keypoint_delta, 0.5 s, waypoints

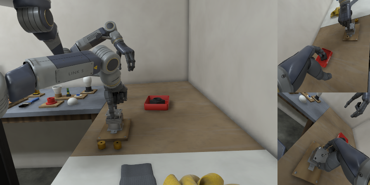R -111 245 650, 0 100 0, 3 0 100, 34, tips 16 13 124, 16 80 126, 6 45 63, -10 43 56, -22 42 51. L -81 120 960, 0 100 0, -69 0 73, 74, tips 15 -2 124, 24 -92 126, 6 -91 126, -10 -40 66, -21 -39 59. Base. Camera 326, -2 26 97, 100 6 0

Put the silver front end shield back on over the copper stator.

R500503500500499515499499484t502524496i502476495m500500500r500500500l501499500 L500500500503500497497500503t500500500i500500500m500499500r500500500l500500500 B500500500
